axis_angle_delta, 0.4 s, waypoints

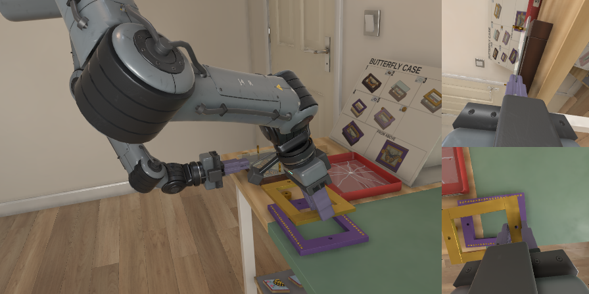R 424 -282 79, 37 1 -93, 3 -100 0, 27. L 384 90 40, 100 2 0, 0 0 -100, 2. Base. Camera 90 -893 474, 21 91 -35, 96 -26 -9

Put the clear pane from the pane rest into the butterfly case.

right position: 0.0 0.0 0.0; rotation: 0.98 -0.05 0.20 0.2; gripper: 0.0
left position: -0.1 0.0 -0.7; rotation: -0.68 0.20 0.71 0.1; gripper: 1.8
